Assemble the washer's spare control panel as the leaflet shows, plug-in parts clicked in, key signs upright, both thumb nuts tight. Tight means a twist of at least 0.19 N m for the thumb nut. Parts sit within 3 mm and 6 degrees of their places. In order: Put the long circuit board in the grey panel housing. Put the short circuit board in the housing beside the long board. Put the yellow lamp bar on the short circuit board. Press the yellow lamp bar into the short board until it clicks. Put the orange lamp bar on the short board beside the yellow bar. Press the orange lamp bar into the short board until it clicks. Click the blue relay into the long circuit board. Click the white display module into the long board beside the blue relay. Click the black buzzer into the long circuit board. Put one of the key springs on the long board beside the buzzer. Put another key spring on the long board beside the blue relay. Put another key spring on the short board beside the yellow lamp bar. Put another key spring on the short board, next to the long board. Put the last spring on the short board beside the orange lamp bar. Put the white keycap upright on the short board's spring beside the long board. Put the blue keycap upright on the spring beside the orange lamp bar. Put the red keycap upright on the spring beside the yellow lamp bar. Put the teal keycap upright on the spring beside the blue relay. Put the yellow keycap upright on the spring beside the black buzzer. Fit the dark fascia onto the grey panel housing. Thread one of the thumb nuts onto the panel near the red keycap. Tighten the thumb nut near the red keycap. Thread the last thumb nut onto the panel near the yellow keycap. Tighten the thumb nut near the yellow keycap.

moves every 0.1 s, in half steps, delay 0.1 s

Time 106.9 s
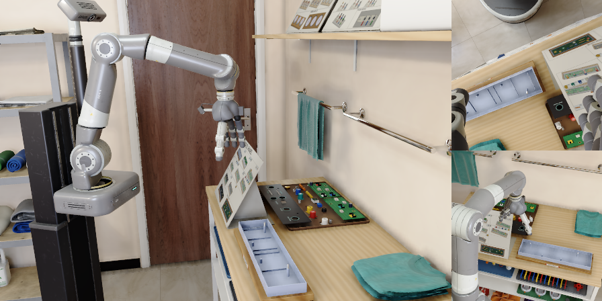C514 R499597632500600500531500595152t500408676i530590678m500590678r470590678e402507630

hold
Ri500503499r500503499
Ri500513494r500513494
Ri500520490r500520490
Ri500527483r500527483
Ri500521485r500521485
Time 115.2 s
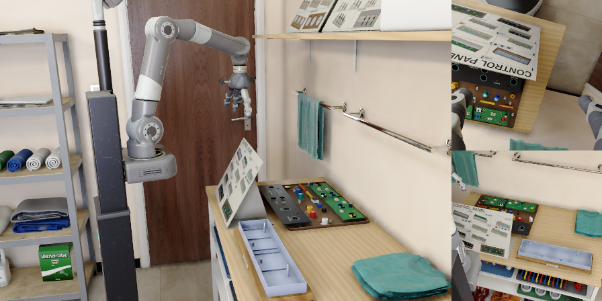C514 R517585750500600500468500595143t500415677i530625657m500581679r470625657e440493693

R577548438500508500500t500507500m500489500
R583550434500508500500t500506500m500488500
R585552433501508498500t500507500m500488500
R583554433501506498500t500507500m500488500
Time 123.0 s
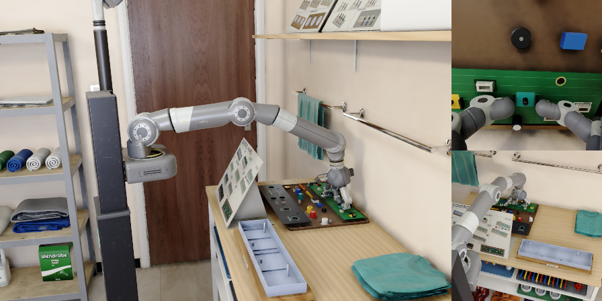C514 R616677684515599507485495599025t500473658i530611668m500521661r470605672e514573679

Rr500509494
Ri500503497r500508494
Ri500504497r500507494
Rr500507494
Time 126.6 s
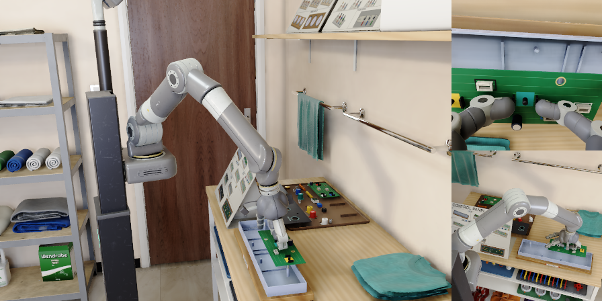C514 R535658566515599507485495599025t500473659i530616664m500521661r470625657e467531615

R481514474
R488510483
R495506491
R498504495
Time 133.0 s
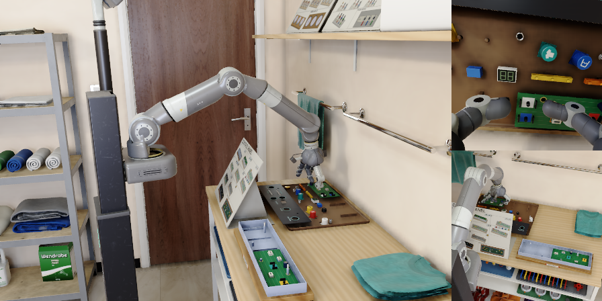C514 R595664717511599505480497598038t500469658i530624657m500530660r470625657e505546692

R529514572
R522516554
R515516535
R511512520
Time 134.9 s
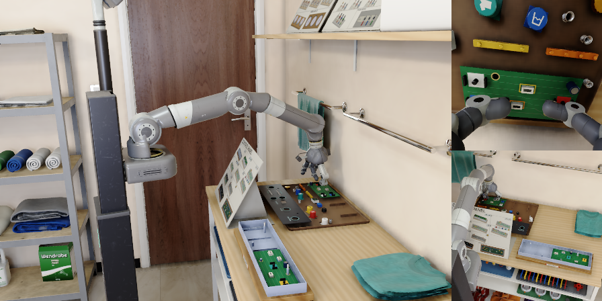C514 R604670738511599505479497598038t500469658i530625657m500530660r470625657e509566704

R500532504m500495500
R501528503t500500499m500498500r500499501
R500520500t500502499i500497502m500494498r500496504
R500512500t500499500i500500499m500499500r500500501
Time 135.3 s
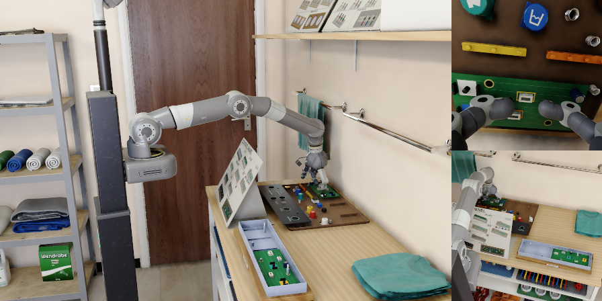C514 R604676739511599505480497598028t500473658i530625657m500525660r470625657e510570705

Rt500503499i500497502m500494498r500497503
Rt500501501i500502498m500502501r500501499
hold
hold
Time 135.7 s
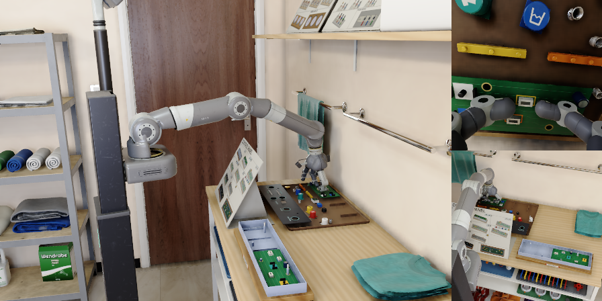C514 R604677739511599505480497598023t500474657i530622658m500520659r470622659e510571705

Rt500504500m500496501
Rt500505500
Rt500505500i500501500m500495500
Rt500504500m500495500
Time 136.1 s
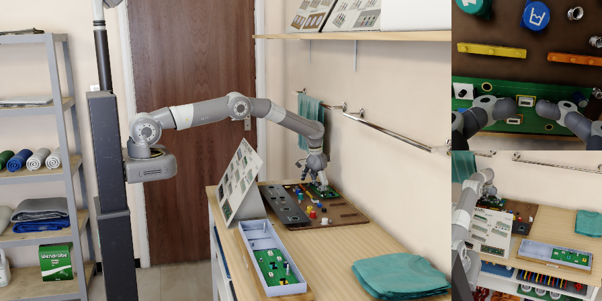C514 R604677739511599505480497598020t500477658i530624657m500520660r470622659e510571705

Rt500503500m500495500
Rt500503500m500495500
Rt500504500m500495500
Rt500501499m500497498
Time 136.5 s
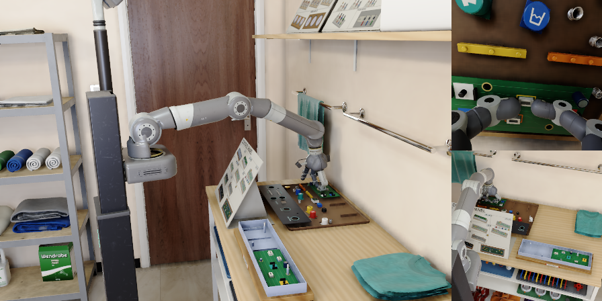C514 R604677739511599505480497598012t500480658i530625657m500515661r470622659e510571705

Rt500504496i500496503m500491494r500499501
Rt500507495i500492506m500486491r500495504
Rt500508495i500493506m500486492r500492507
Rt500510495i500492506m500485492r500491507
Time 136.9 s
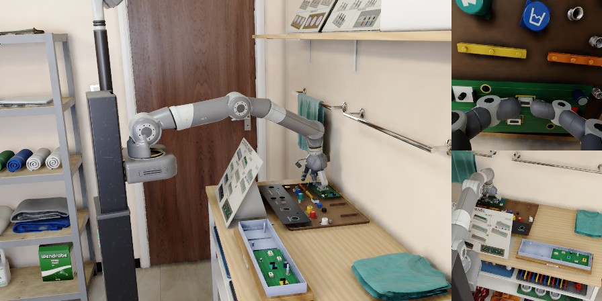C514 R604677739511599505480497598011t500480658i530620661m500515660r470620661e510571705

Ri500492506r500492506
Ri500492506r500493505
Ri500492505
Ri500506495r500503498
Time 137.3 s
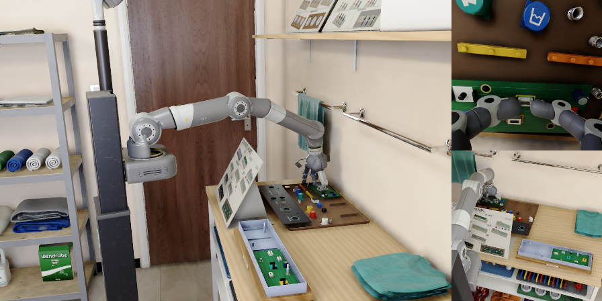C514 R604677739511599505480497598011t500480658i530611668m500515661r470610669e510571705

Ri500508494
hold
Ri500508494r500503498
Ri500508493r500503498
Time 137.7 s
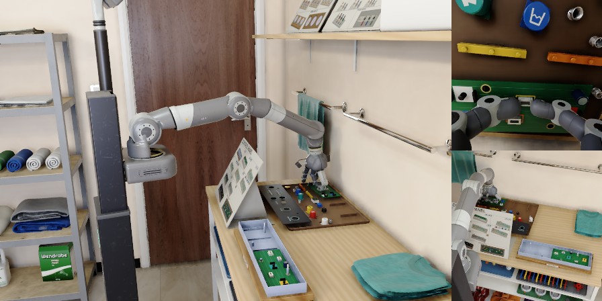C514 R604677739511599505480497598011t500480658i530615664m500515661r470612667e510571705

Ri500508493r500503497
Rr500503497
hold
hold
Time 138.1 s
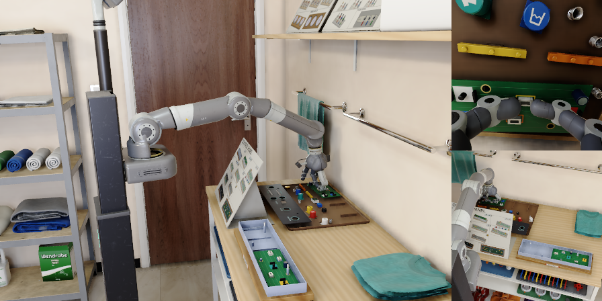C514 R604677739511599505480497598011t500480658i530624657m500515661r470615665e510571705

hold
R500490500
R498478499
R490462498
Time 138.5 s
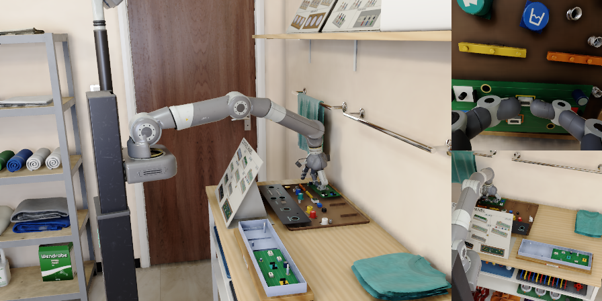C514 R604676739511599505480497598011t500480658i530625656m500514661r470617663e510571705

R480452491
R469450466
R460460433
R457474406
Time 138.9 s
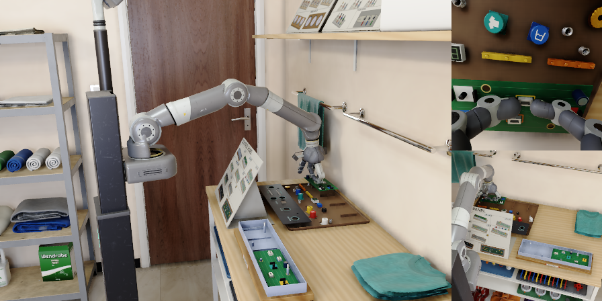C514 R599666733512599505480497598011t500480659i530626656m500514661r470617663e507557702

R458486389
R459492382499502502500
R460492381
R460492381
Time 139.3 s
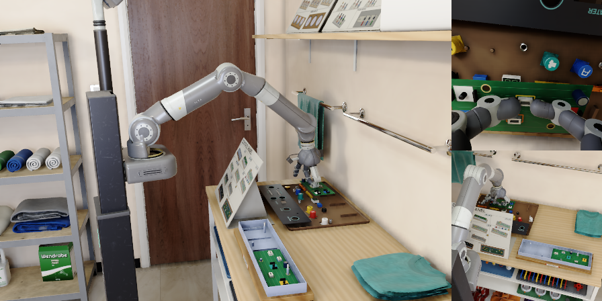C514 R589663709512599505480497598011t500480659i530626656m500514661r470617663e502540688

R460492381
R461492383500502500500
R459492382
R459492382499502502500
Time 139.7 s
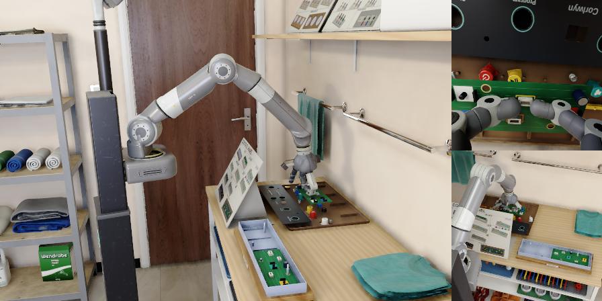C514 R580662682512599505481497598011t500480659i530626656m500514661r470617663e497531673

R459492382e475480445
R459494382e475482445
R457494382e472484441
R456492383500502500500
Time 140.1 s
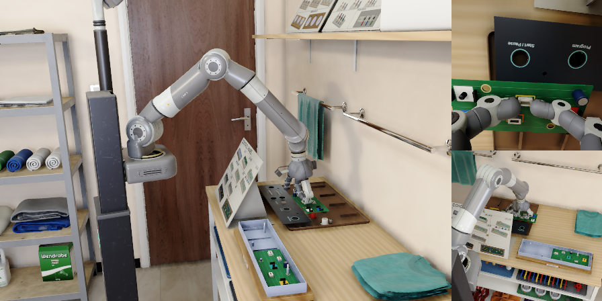C514 R571660656512599505481498598011t500480659i530626656m500514661r470617663e491525659

R453492386
R446492387499502502500
R442492390
R433494397
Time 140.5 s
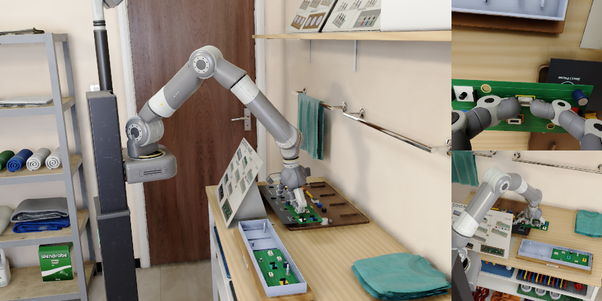C514 R560658630512599505483497598011t500480659i530626656m500514661r470617663e483522646

R421494407500502500500
R406494431
R397496460
R401498486
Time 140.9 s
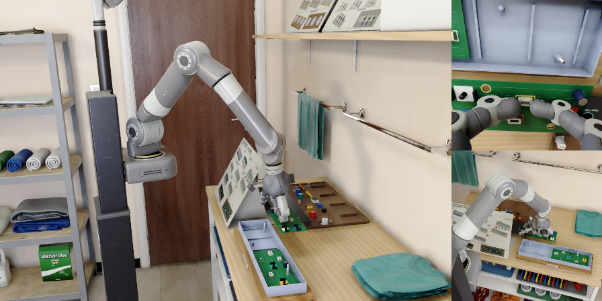C514 R541657612512599505483497599011t500480659i530626656m500514660r470617663e472518636

R413502502499502502500
R431506506
R447510505
R470514504
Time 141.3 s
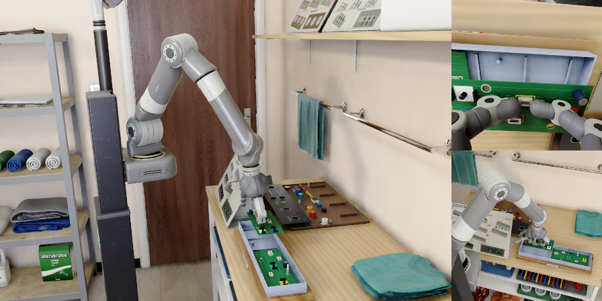C514 R523658612512599504484498599011t500480659i530626656m500514661r470617663e462511635

R488516501
R498512499
R500508500
hold
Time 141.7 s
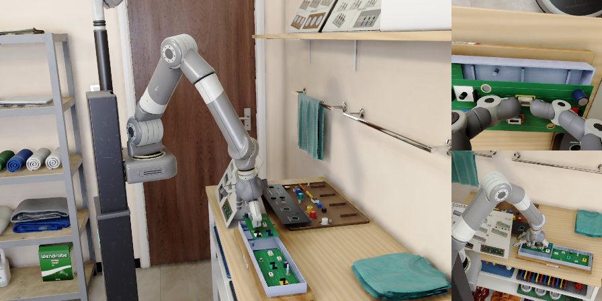C514 R520661612511599504484498599011t500480659i530626656m500514660r470617663e461512634

R500502500
hold
hold
hold
hold
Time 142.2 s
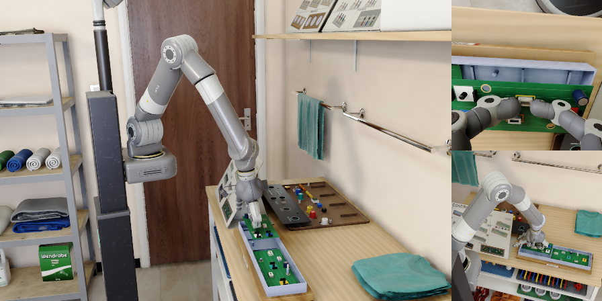C514 R520662612511599504484498599011t500480659i530626656m500514660r470617663e461512633

R499500502
hold
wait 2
R499508502499502497500
R497518501497502497500
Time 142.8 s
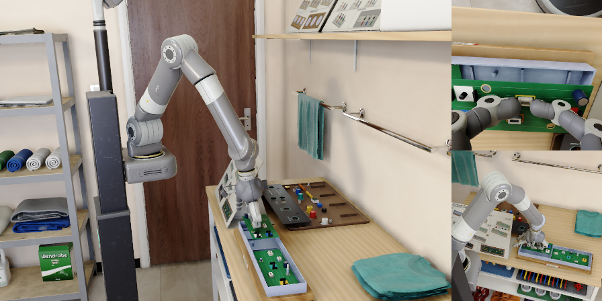C514 R520662612511599504484498599011t500480659i530626656m500514660r470617663e461512634

R497522501
R500522500
R500522500
R500522500
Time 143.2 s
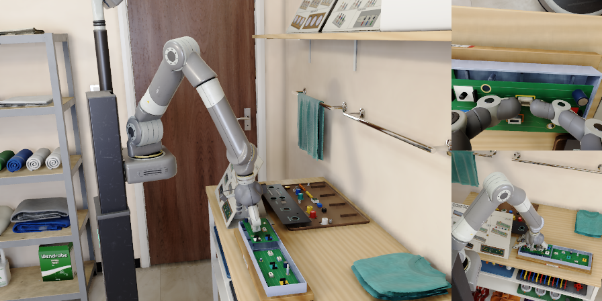C514 R520667612513599503485499599011t500480659i530626656m500514660r470617663e464514632

R500522500498500499500
R500522500
R500516500
R500508500
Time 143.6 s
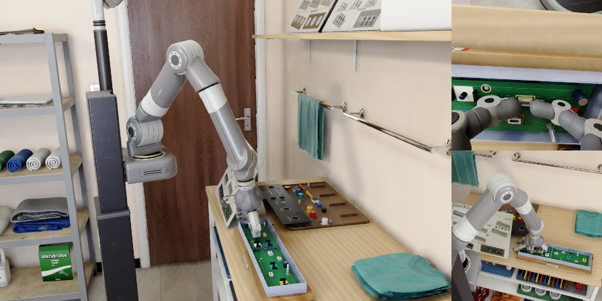C514 R520672612513599502485500599011t500480659i530626656m500514660r470617663e466517630

hold
R499500502
hold
R500500500
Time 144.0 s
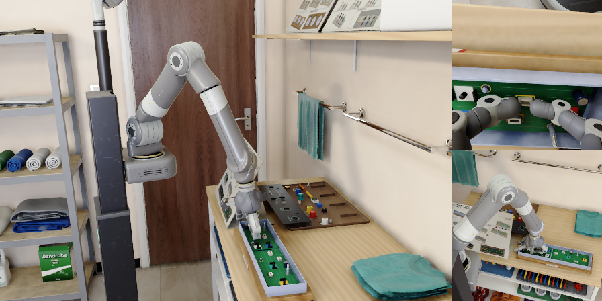C514 R520673612513599502485500599011t500480659i530626656m500514660r470617663e467518630

Rt500507496m500489494r500506495
Rt500503499m500496498r500502498
Rt500499500m500501500r500499501
Rt500498500m500502500
Rt500496500m500504500
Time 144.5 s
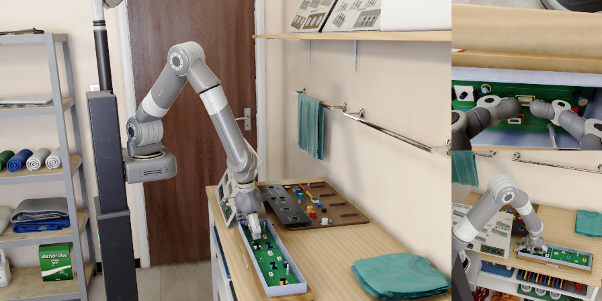C514 R520673612513599502485500599011t500480659i530626656m500514661r470619661e467518630

Rt500492500m500509500r500501499
Rt500495500i500499501r500504496
Rt500497499r500506495
Rt500500499
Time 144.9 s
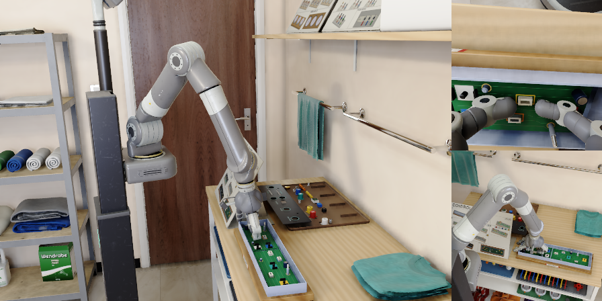C514 R520673612513599502485500599024t500474659i530625656m500522660r470619662e467518630

Rr500503497
R500498500
R500486500r500501499
R500470500
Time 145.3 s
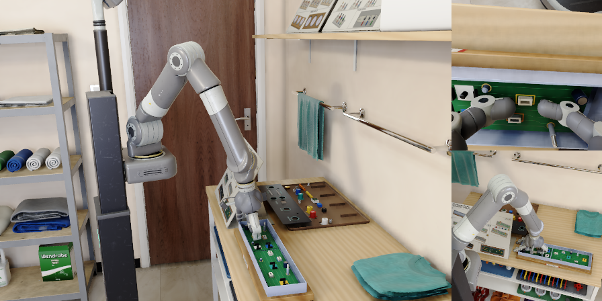C514 R520673612513599502485500599026t500474658i530625657m500524661r470623658e467518630

R500454500
R500444500e473466525
R498450499e476472524
R500464500e482480516
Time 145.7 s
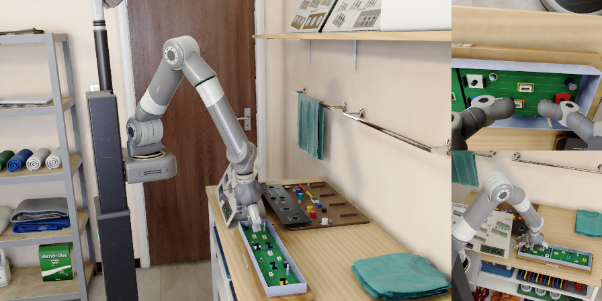C514 R520663612513599502485500599026t500474658i530625657m500524661r470624657e462512634

R500478500e488490508
R501488498e494494504
R500496500e499498502
Re499500502
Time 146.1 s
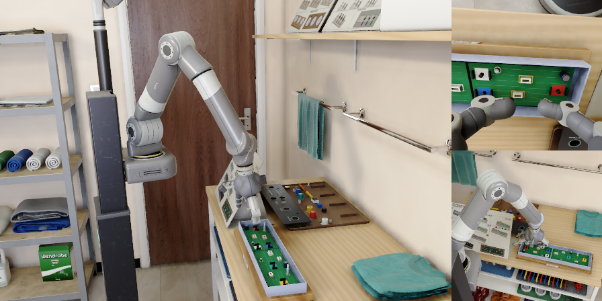C514 R520658612513599502485500599026t500474658i530625657m500524661r470624657e459509636

R500500500
hold
Rt500500501
Rt500492508m500508507
Rt500473518m500528517
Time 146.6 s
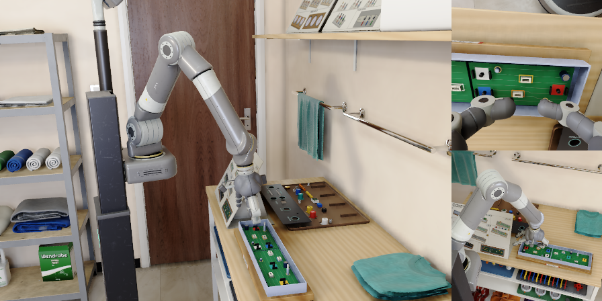C514 R520658612513599502485500599026t500474658i530625657m500524661r470624657e459509637

Rt500450519m500551518
Rt500445511m500555509
Rt500462502
Rt500481497m500517497
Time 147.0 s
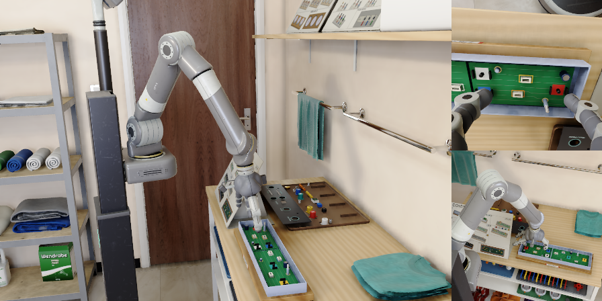C514 R520658612513599502485500599120t500430680i530625657m500573681r470624657e459509637

Rt500491497
Rt500494498
R500496500t500501499m500496500
R500484500t500510499m500488500
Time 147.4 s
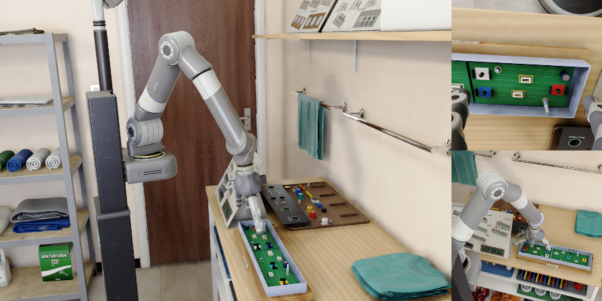C514 R520658612513599502485500599152t500409677i530625657m500590678r470624657e459509637

R504468500t500511500m500488500
R523452502t500510499m500490499
R550446501t500508499m500489499
R586466500t500507500m500489500
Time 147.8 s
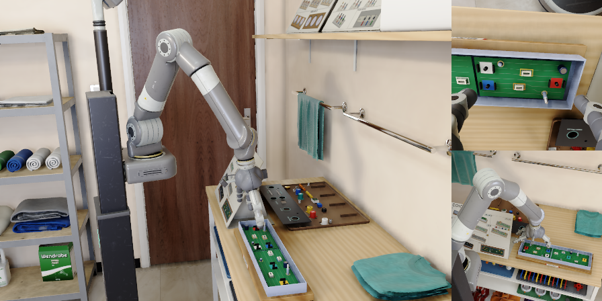C514 R522651612513599502485500599133t500420676i530625657m500576678r470624657e457506639

R616492500t500506500m500488500
R628502503t500507499m500487500
R627502510500504500500t500508499m500488500
R618504532500514500500t500508499m500488500
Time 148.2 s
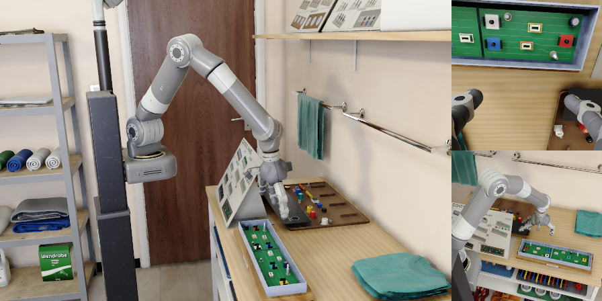C514 R545647612512599503485499599110t500428676i530625657m500561678r470624657e468513639

R609510556500524500500t500508500m500488500
R592514582500532500500t500509500m500488500
R573516599499540502500t500510500m500488500
R554518613501546503500t500510500m500488500
